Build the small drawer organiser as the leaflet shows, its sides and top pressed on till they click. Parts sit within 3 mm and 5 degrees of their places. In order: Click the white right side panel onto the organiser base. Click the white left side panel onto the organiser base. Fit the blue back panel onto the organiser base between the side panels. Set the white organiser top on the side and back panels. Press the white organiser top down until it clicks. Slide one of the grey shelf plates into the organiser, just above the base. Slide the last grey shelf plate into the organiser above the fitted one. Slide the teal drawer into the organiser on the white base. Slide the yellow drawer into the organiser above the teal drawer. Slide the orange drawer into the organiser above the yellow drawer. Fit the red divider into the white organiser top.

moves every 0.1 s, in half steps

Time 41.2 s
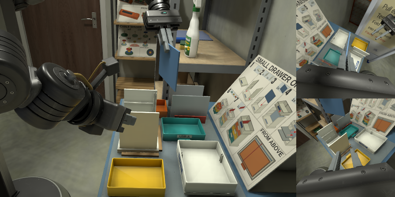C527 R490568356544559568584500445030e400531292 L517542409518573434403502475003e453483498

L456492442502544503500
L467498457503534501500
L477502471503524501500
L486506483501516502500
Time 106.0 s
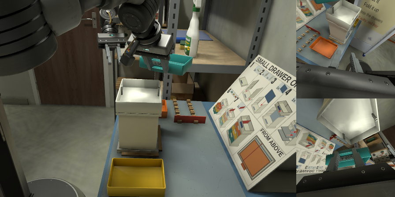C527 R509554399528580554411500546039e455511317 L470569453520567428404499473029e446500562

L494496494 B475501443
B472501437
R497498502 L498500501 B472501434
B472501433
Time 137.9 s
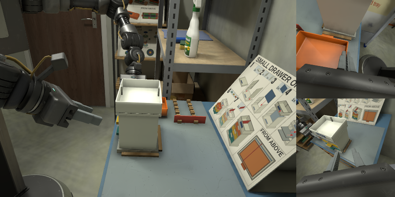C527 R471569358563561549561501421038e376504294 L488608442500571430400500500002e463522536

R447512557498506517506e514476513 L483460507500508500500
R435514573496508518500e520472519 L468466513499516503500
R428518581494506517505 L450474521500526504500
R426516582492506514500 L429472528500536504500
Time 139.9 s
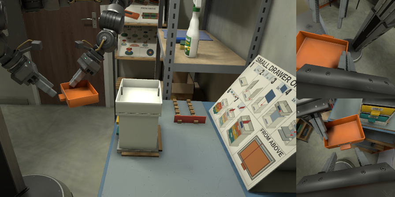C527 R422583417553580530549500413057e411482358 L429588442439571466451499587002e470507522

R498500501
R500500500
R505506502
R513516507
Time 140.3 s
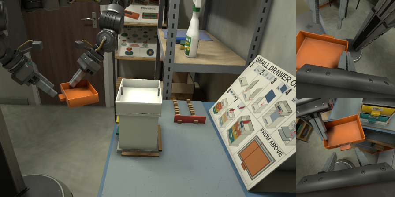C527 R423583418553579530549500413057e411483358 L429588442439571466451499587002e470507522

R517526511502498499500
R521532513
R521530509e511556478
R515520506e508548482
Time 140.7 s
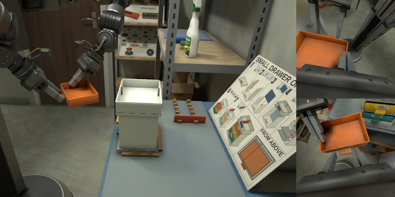C527 R426589420553579531550500413057e413492355 L429588442439571466451499587002e470507522

R506508503e504532482
hold
hold
hold
R500500500500500500460
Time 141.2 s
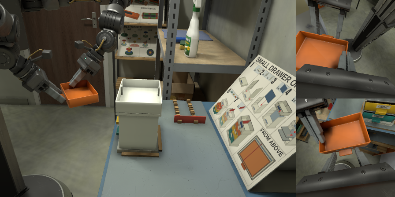C527 R427590420553579531550501413057e414496353 L429588442439571466451499587002e470507522

R500500500500500500460
R499500498500500500460
R499500498500500500460
R500500500500500500490
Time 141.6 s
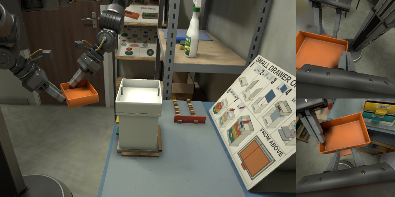C527 R427590420553579531550501413039e414496352 L429588442439571466451499587002e470507522

R500500500500500500490
R500500500500500500490
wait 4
L499500498500500500518
hold
hold
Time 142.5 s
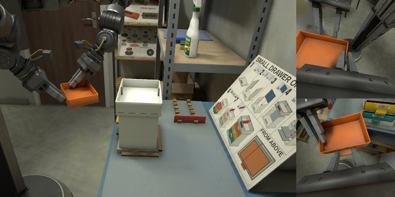C527 R427590420553579531550501413039e414496352 L429588441439571466451499587009e470507522

hold
hold
hold
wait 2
L500484500
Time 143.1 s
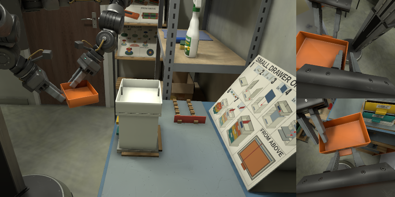C527 R427590420553579531550501413039e414496352 L429588441439571466451499587020e470507521

L500468500
L500446500
R499500498500502500500 L500432500
R503498494500504500500 L502436499500498500500
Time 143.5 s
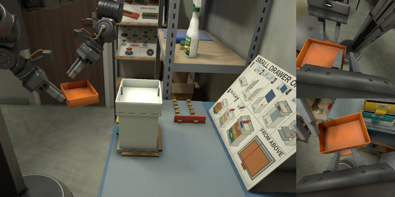C527 R427590420553579530549501413039e414496353 L429576442439571466451500587020e469502524

R509498488500508500500 L506456499498494501500
R520496478500516500500 L518476499497486499500
R528496468498524501500 L530490500497478499503
R537492459499532498500 L541494500496468500500
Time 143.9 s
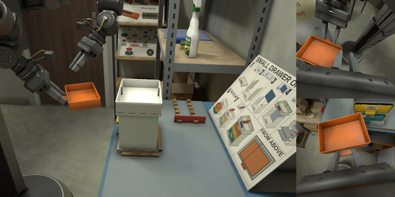C527 R432589415556580523537501407039e413494354 L434572441444571458441501580022e465501530

R545490452499538498500e500494504 L553496500494458501505e467512560
R550490450499540498500 L563496502493450499500
R548492451500540500500 L569494501495446498500
R542492461500534500500 L571494500496446500500
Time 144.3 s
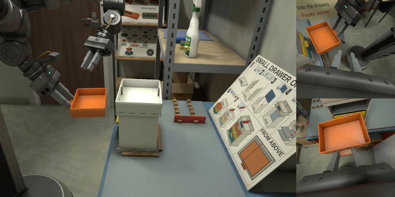C527 R442588404560579506510501400039e413492355 L447571441463569438416504554025e458504543

R535494472500526500500 L572494501494446501503
R531496483500516500500 L573494503494446501500
R530498488498510501500 L571494504494446501500
R528500493 L573496503494444501500
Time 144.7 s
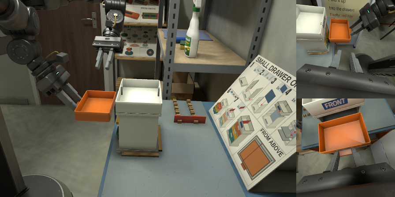C527 R449587401560580499499500400039e413491355 L462570442489566425402504518028e451508551

R526502497499502498500 L574496505494444501500
R517500497 L573494508494446501500
L574494509494446501500
L571494509494448501500e496500505
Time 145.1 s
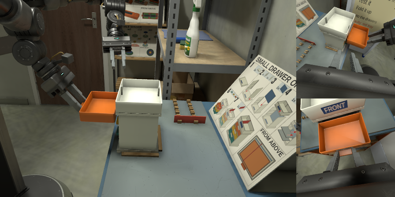C527 R452587401561580499498500400039e413492354 L478569444518562424402503479028e448510555

L567496509494448501500e504498495
L559496508493454499500e506500494
L550496507495464498500e506502494
L532498505497474499500e507498492
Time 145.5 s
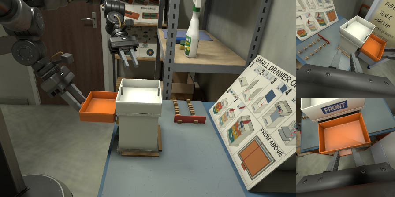C527 R451587401561580499498500400039e413492354 L489568445540559430413501451028e449510554

L520498503497484499500
L510498501497492499500
hold
hold
hold
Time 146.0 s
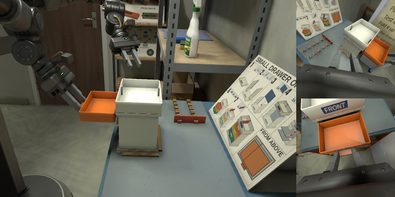C527 R451587401561580499498500400039e413492354 L491568446544558431416500447028e449510553

R501500502
R506500503
R508500502502498499500
R510500501
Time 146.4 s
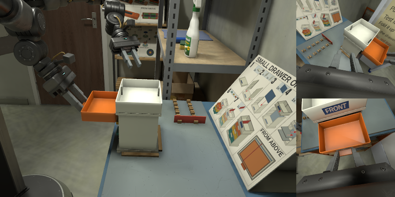C527 R453587401561579500499500400039e413492354 L491568446544558431415500447028e449510553

R511500499
R511498499
R509498500
R510498501
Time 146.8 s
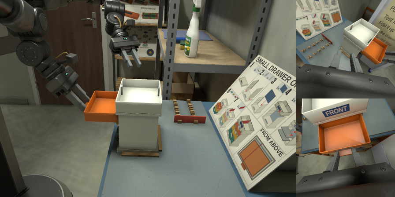C527 R455587401561579500499500400039e413493353 L491568446544558431415500447028e449510553

R509500500
hold
hold
hold
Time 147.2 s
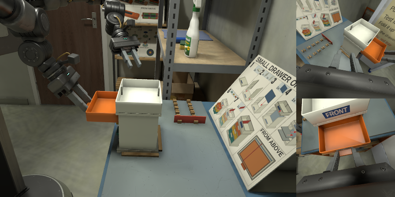C527 R456587401561579500499500400039e413493353 L491568446544558431415500447028e449510553

R510498501
R523498501
R538500499
R550500500
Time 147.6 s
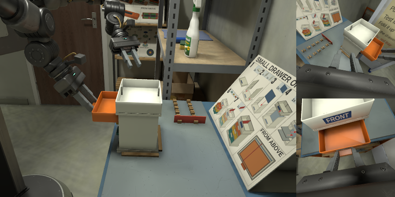C527 R462587401561580500499500400039e413494352 L491568446544558431415500447028e449510553

R555500499
R553498500e502502508
R552498499e503504510
R550498500
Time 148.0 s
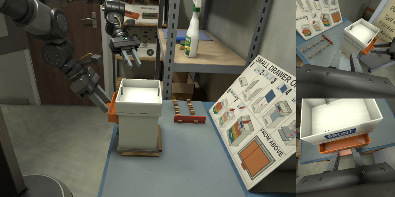C527 R473587401561580500499500400039e414496353 L491568446544558431415500447028e449510553

R543500499
R534500499
R522500499
R513500499
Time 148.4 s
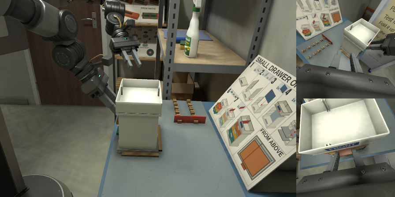C527 R480588401561579500499500400039e414498354 L491568446544558431415500447028e449510553

R506500499
hold
R500500500
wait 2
R500500500501500502517
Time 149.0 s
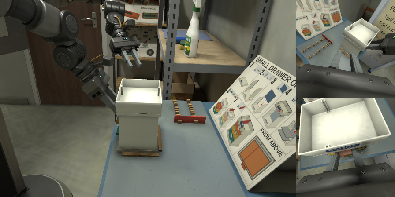C527 R480588401561579500499500400039e414498355 L491568446544558431415500447028e449510553

hold
hold
hold
hold
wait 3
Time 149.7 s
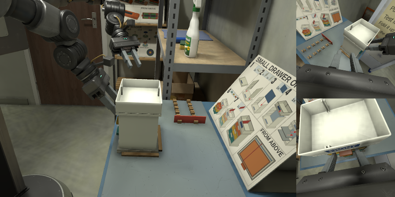C527 R480588401560580500499501400056e414498355 L491568446544558431415500447028e449510553

R491488500 L509502495501496502500
R481476499 L521504493503490505500
R471462498 L537510489504484507500
R463456495499500498494 L553514484504478511497
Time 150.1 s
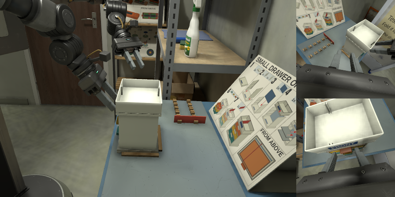C527 R477583401561580500499501400056e413494353 L495569444546561435419499441028e453509550

R464458485503496496500 L570520477506468515500
R467468470505492493483 L586524473508462518500e565472407
R467474445508488489500 L594530468508458523496e564468393
R462474427510484485491 L598532466509456525496e560470382
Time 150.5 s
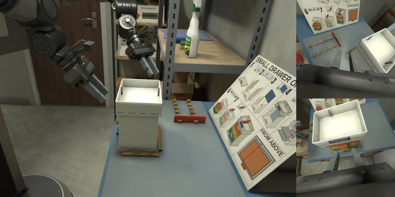C527 R470576395565576505504503400039e409488342 L512574440551570450437492423023e465504532

R459472413508482482500 L593536467509456525500e553478377
R455472411505482481500 L590538468509458525500
R460476419499484478500e422514376 L586544470511456524500
R467480432495486475500 L585552471514456522500
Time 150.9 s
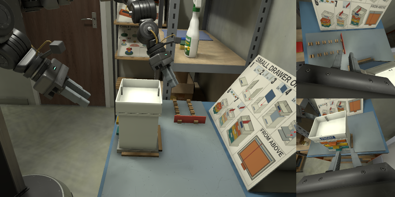C527 R461570378573566516517505402030e394489314 L531582433550582471465488407021e475502506

R479486450494492481500 L574556473516458516500
R488492466496496489500 L563556477517462514500
R494494485499496494500 L549548482515470510500
L538538486511478508500
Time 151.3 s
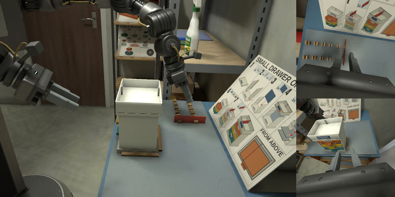C527 R458568370579559518522500402030e385494303 L545593427545589493491496400021e477509477

L529538491507484505500
R499500503 L522544495505490502500
L518542499
L513534499502498499500
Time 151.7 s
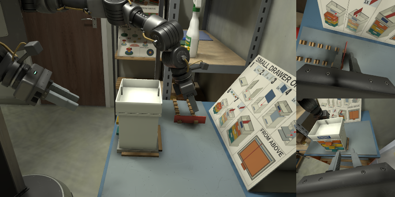C527 R458568370579559518522500403030e385494303 L550602426543590500500500400021e474519461

L507516501
hold
hold
hold
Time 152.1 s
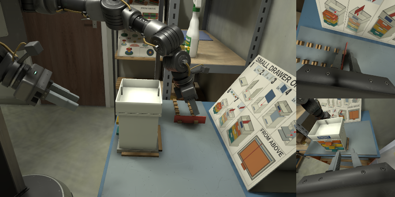C527 R458568370579559518522500403030e385494303 L551604426544590500500500400021e473521459

hold
L503512501
L505522502500502500500
L507530501
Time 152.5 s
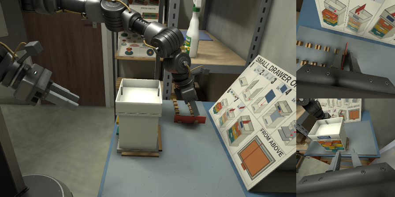C527 R458568370579559518522500403030e385494303 L551606426544590500500500400021e472523458

L509530500
L507524501
L503514501
hold
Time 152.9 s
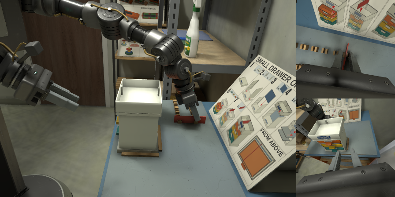C527 R458568370579559518522500403030e385494303 L553611426544590500499500400021e470529453

hold
L500500500
L500500500499500498479
hold
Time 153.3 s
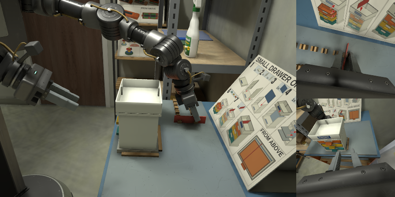C527 R458568370579559518522500403030e385494303 L553611426544590500499500400021e470529454

hold
hold
hold
hold
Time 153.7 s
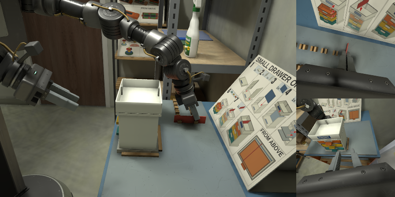C527 R458568370579559518522500403030e385494303 L553611426544590500499500400002e471528454

L500486500
L498468501
L494446501498502501500
L482430501497504499500
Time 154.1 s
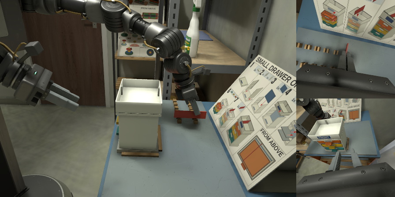C527 R458568370579559518522500403030e385494303 L552604426545590499498500400002e473523459

L466418501496510497500
L450412500494514497500
L439406502493516495500e510416597
L434404500494516497500
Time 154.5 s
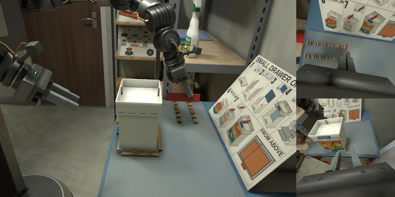C527 R458568370579559518522500403030e385494302 L543588426547588492490496401002e477506478

L429406500497514502500
L427408500498510505500
L424412499503508510500
L425416496505506513500
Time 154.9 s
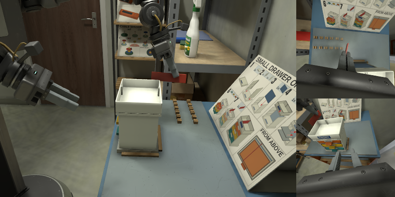C527 R458568370579559518522500403030e385494302 L526566426544589487481495402002e475492490

L428428490508502514500
L434444480507496512500e483440469
L439466460508490510500e479438441
L445480446506486506500e476444424
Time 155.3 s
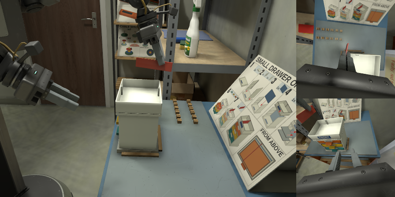C527 R458568370579559518522500403030e385494303 L513556421538592492486498401002e471480484

L449494432505484504500e474454407
L454504429504482503500e474470403
L466510443503484501500e481490421
L478514464503490501500
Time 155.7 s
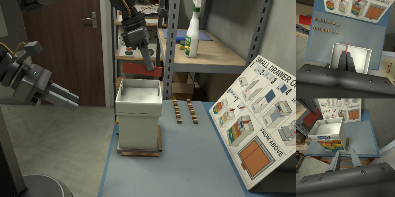C527 R457568370579559518522500403030e385494303 L505557408537593499497500400002e466474466

L489520483
L495524496498498501500
L500516500
hold
